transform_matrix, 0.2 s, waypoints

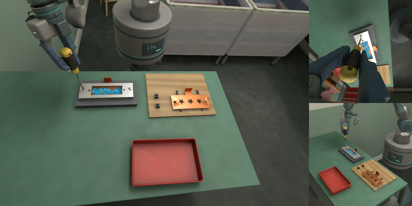R 353 -439 187, 24 8 -97, -51 86 -6, 29. Base. Camera 818 -427 604, -41 33 -85, 47 88 11
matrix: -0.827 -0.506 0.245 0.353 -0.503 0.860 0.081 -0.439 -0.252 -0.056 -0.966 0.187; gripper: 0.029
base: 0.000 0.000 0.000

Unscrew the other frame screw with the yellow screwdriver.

matrix: -0.966 -0.052 0.253 0.362 -0.065 0.997 -0.042 -0.437 -0.250 -0.057 -0.967 0.188; gripper: 0.000
